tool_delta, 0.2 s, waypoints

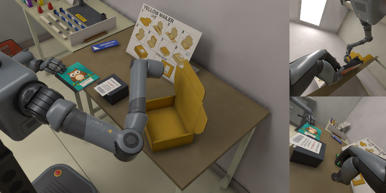R -25 893 972, -5 98 17, -36 -18 92, 31, tips 17 23 124, 26 70 124, 6 71 124, -15 71 121. L -466 1002 1153, 87 37 -33, -35 93 14, 6, tips 17 -34 123, 24 -56 125, 6 -56 124, -13 -55 122. Base. Camera 1833, 0 72 69, 100 0 0

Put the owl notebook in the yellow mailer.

R500500500500499499501t500500500i500501500m500500500r500500500 L499432475500501501494t505466484i498521490m500509496r500506498 B500500500
